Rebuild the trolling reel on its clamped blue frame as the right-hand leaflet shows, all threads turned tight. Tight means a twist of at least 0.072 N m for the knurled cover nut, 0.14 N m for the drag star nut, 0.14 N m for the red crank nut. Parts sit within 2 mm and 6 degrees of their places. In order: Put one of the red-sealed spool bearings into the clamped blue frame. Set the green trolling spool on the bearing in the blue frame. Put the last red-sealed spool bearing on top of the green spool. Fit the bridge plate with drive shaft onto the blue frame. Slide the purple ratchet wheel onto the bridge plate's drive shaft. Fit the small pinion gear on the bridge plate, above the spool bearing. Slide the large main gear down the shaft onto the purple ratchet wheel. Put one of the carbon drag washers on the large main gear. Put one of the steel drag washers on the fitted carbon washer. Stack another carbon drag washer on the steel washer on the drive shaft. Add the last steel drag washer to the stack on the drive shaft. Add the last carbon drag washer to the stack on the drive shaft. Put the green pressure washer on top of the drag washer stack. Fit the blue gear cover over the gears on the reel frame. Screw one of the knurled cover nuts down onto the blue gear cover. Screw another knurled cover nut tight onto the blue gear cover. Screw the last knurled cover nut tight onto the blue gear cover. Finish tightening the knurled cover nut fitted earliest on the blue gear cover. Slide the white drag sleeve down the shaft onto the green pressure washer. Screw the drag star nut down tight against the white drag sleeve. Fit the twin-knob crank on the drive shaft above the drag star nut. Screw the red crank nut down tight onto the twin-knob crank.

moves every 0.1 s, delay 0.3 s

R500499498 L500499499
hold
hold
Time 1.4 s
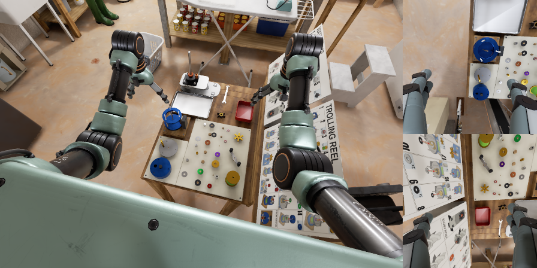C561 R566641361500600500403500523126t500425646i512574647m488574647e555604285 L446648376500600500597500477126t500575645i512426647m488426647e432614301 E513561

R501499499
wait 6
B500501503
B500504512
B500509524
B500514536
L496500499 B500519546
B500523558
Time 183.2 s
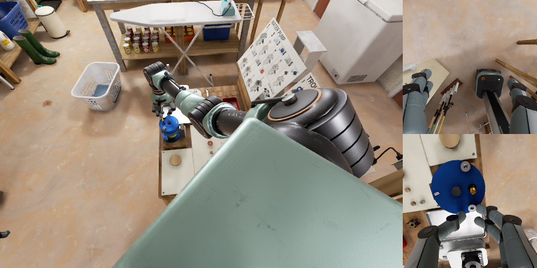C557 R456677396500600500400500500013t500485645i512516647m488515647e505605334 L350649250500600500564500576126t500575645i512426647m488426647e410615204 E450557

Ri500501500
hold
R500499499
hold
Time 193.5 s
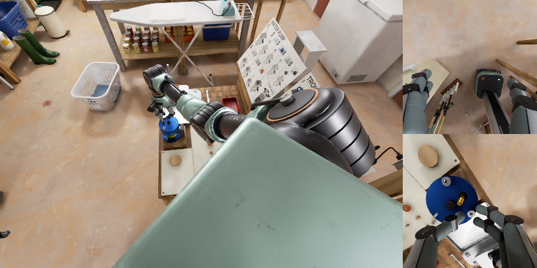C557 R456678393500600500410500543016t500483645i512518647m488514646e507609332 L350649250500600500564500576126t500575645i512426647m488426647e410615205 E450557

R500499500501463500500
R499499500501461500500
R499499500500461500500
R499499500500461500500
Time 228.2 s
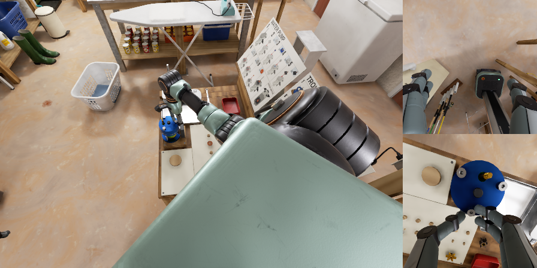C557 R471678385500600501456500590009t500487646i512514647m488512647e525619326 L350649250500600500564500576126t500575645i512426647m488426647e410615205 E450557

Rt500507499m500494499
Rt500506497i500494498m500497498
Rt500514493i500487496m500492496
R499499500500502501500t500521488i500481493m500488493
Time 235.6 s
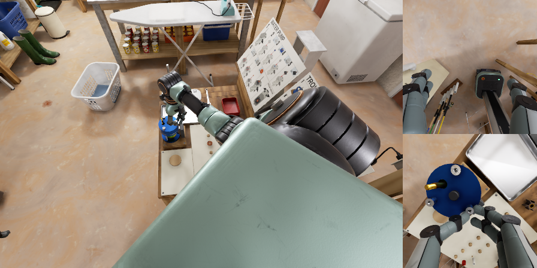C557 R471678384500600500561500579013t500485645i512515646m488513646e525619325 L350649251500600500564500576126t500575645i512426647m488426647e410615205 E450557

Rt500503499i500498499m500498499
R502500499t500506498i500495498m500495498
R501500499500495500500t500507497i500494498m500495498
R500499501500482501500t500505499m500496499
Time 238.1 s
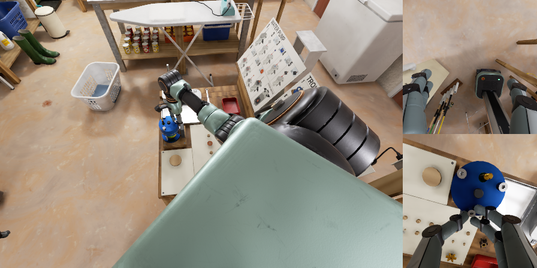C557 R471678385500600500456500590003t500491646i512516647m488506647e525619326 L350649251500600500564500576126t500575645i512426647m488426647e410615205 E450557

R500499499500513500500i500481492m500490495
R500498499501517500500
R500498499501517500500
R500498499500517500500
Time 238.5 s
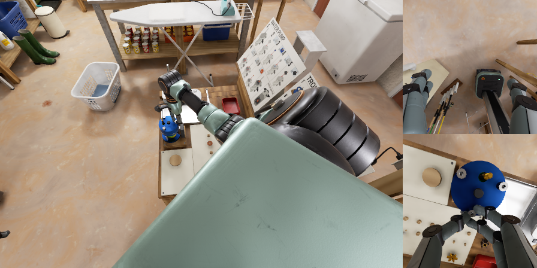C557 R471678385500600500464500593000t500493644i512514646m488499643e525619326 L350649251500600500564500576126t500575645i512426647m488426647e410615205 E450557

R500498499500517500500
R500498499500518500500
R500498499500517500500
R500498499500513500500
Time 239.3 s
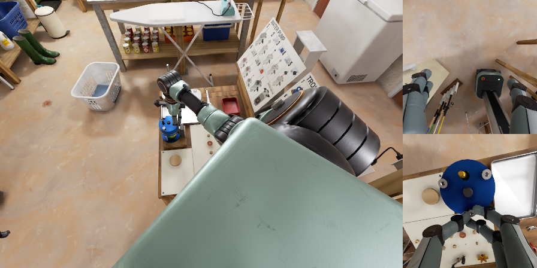C557 R471678385500600500506500600000t500493644i512513646m488499643e525619325 L350649251500600500564500576126t500575645i512426647m488426647e410615205 E450557

hold
hold
R501499499500505500500
R500499499500510500500
R500499499500512500500
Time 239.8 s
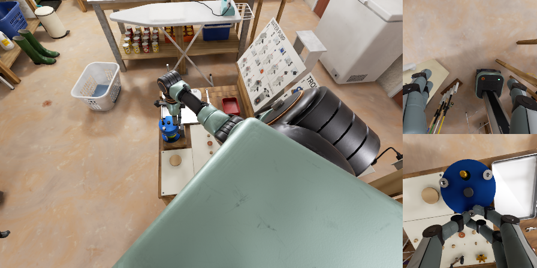C557 R471678385500600500501500600000t500493644i512513646m488499643e525619325 L350649251500600500564500576126t500575645i512426647m488426647e410615205 E450557

R500499499500512500500
hold
R501499499500503500500
hold
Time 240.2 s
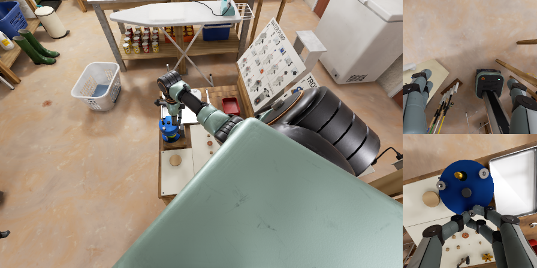C557 R471678384500600500516500599000t500493644i512513646m488499643e525619325 L350649251500600500564500576126t500575645i512426647m488426647e410615205 E450557

hold
R501498499t500513493i500486494m500494497
R501497499t500505498i500495498m500498499
R500492499500501500500t500499500i500501500m500501500
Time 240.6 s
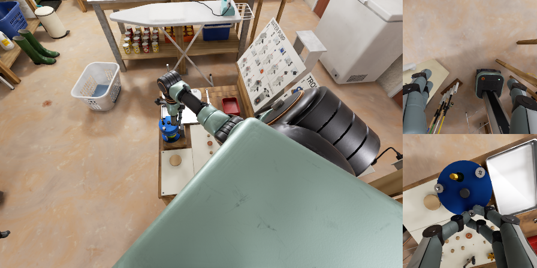C557 R471678384500600500518500598000t500493644i512513646m488499643e525619325 L350649251500600500564500576126t500575645i512426647m488426647e410615205 E450557

R498486497500503500500t500498500i500502500m500502500
R491484492500507501500t500497500i500502500m500503500
R483488486500512501500t500493500i500506500m500511501
R476494481500516500500t500493500i500503500m500513502
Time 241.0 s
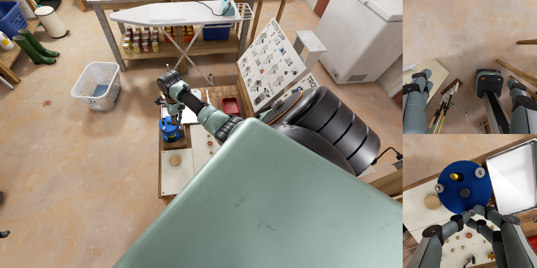C557 R471676384500600500519500598000t500491645i512515647m488500643e525619325 L350649250500600500564500576126t500575645i512426647m488426647e410615204 E450557

R473498480500518499500t500494501i500500501m500512503
R478502484500513500500i500498500m500508502
R486504489500508500500
R494503494500504500500t500499500
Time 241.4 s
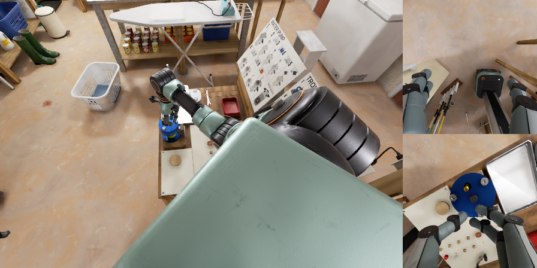C557 R463673378500600500537500593013t500485645i512519646m488510644e518620321 L350649250500600500564500576126t500575645i512426647m488426647e410615205 E450557

hold
Rm500501501
hold
R501500499
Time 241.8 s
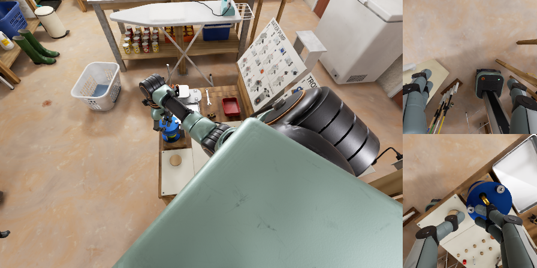C557 R458674375500600500547500588017t500482645i512517647m488516646e515620319 L350649251500600500564500576126t500575645i512426647m488426647e410615205 E450557

R501503498
R502507498
R502508499
R502506499
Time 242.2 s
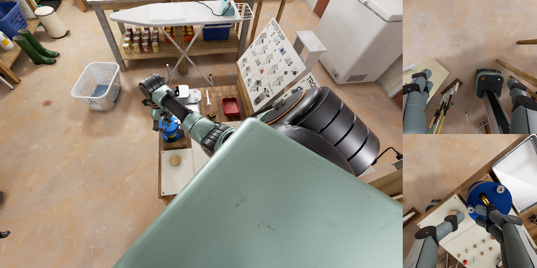C557 R458675375500600500547500588018t500482645i512517646m488517647e515620319 L350649250500600500564500576126t500575645i512426647m488426647e410615205 E450557

R501503499
R501502499
hold
hold
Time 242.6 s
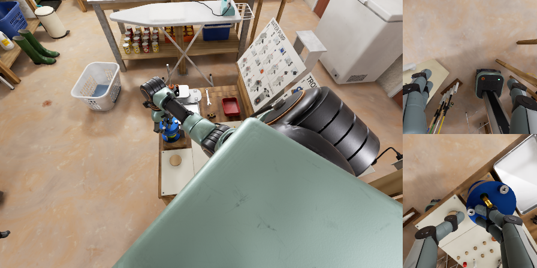C557 R458678374500600500547500588018t500482645i512517646m488517647e515621319 L350649250500600500564500576126t500575645i512426647m488426647e410615205 E450557

Rt500504500i500496500m500495500
Rt500505500i500495500m500494500
Rm500494500
Rt500505500i500500499m500494500
Rt500505500i500501500m500494500
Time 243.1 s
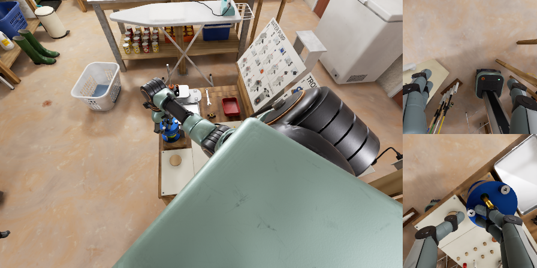C557 R458678375500600500547500588014t500484645i512515647m488515647e515621319 L350649251500600500564500576126t500575645i512426647m488426647e410615205 E450557

Rt500505500m500494500
Rt500502500
Rt500507497i500494498m500495497
Rt500513493i500488495m500491495
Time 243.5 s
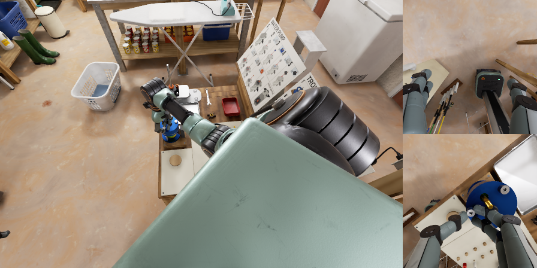C557 R458678375500600500547500588005t500490646i512515647m488508647e515621319 L350649250500600500564500576126t500575645i512426647m488426647e410615205 E450557

Rt500514493i500487495m500491495
Rt500514493i500486495m500492496
hold
Rt500514493m500493497
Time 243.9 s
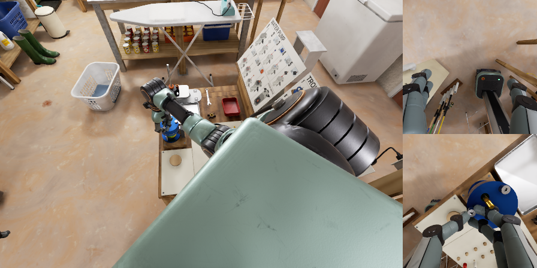C557 R458678374500600500547500588000t500492645i512514646m488501644e515621319 L350649251500600500564500576126t500575645i512426647m488426647e410615205 E450557

Ri500486495
Rt500515492i500485494
Rm500493496
Rt500516492
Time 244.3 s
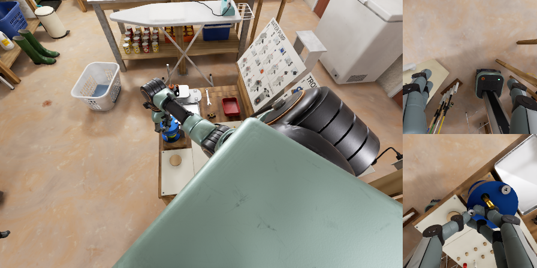C557 R458678374500600500547500588000t500493644i512514646m488500644e515621319 L350649251500600500564500576126t500575645i512426647m488426647e410615205 E450557

Ri500484494m500492496
Rt500517491
R501499500500501500500t500519489i500482492m500490494
R501499500500507500500
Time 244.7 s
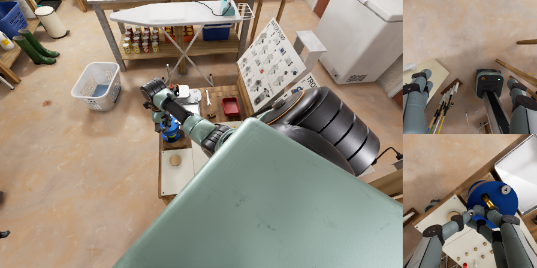C557 R458678374500600500547500588000t500493644i512514646m488499644e515621319 L350649251500600500564500576126t500575645i512426647m488426647e410615205 E450557

R500499500500514501500m500490495
R500499500500519501500m500491495
R500499500500519500500
R500499500500519500500
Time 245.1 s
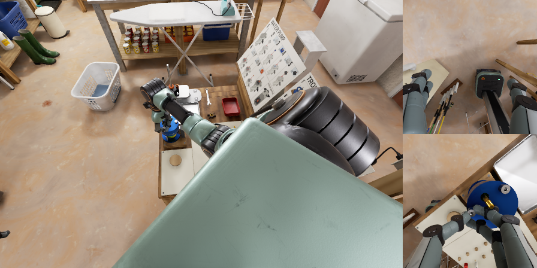C557 R458678374500600500556500583000t500493644i512513646m488499643e515621319 L350649251500600500564500576126t500575645i512426647m488426647e410615205 E450557

R500499500500519500500
R500499500500515500500
R501498500500510500500
R501499500500507500500
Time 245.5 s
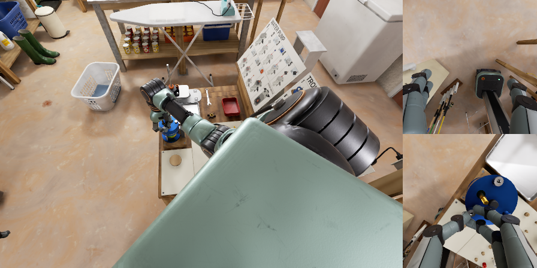C557 R457678374500600500573500568000t500493644i512513646m488499643e515621319 L350649251500600500564500576126t500575645i512426647m488426647e410615205 E450557

R501499500500507500500
R501498500500507500500
R501499500500507500500
R501499500500507500500
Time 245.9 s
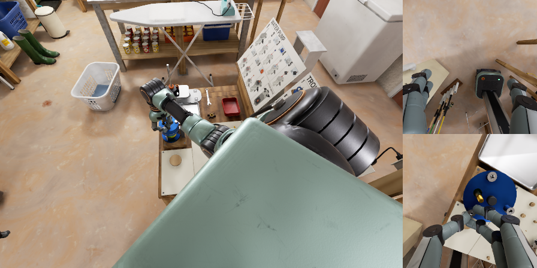C557 R457678374500600500583500556000t500493644i512513646m488499643e515621319 L350649251500600500564500576126t500575645i512426647m488426647e410615205 E450557

R501498500500507500500
R501499500500506501500
R501499500500506501500
R501498500500507500500
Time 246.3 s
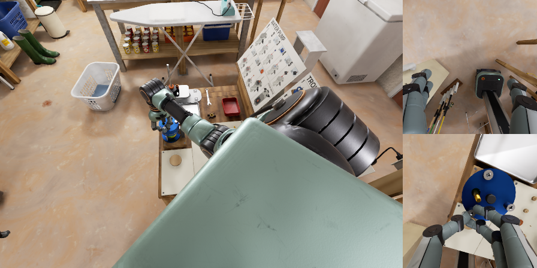C557 R457678374500600500588500548000t500493644i512513646m488499643e514621319 L350649251500600500564500576126t500575645i512426647m488426647e410615205 E450557

R501499500500508500500
R501499500500512500500
R501498500500515500500
R501499500500513500500
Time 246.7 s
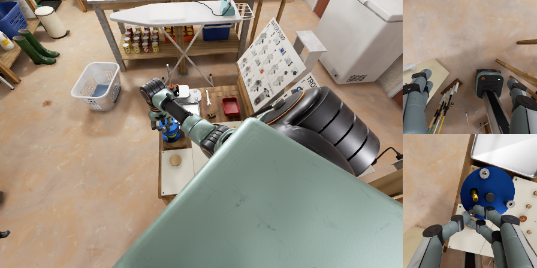C557 R457678374500600500592500540000t500493644i512513646m488499643e514621319 L350649251500600500564500576126t500575645i512426647m488426647e410615205 E450557

R501499500500510500500
R501498500500508500500
R501499500500507500500
R501499500500506500500
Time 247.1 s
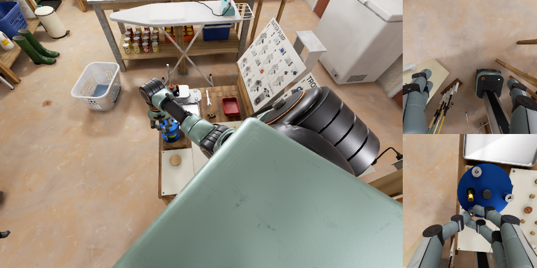C557 R457678374500600500597500523000t500493644i512513646m488499643e514621318 L350649251500600500564500576126t500575645i512426647m488426647e410615205 E450557

R501498500500506500500
R501499500500507500500
R501499500500507500500
R501498500500507501500
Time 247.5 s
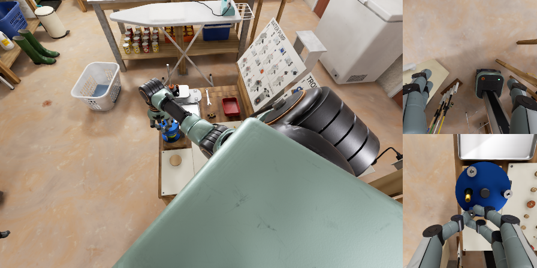C557 R456678374500600500599500514000t500493644i512513646m488499643e514620319 L350649251500600500564500576126t500575645i512426647m488426647e410615205 E450557

R501499499500499500500
Rt500518490i500481491
hold
hold
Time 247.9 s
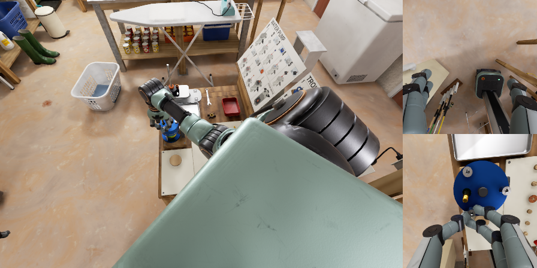C557 R456678374500600500600500507000t500493644i512513646m488499643e514620318 L350649250500600500564500576126t500575645i512426647m488426647e410615205 E450557

hold
R501499500500505501500
R501499500500510501500
R501499500500513500500
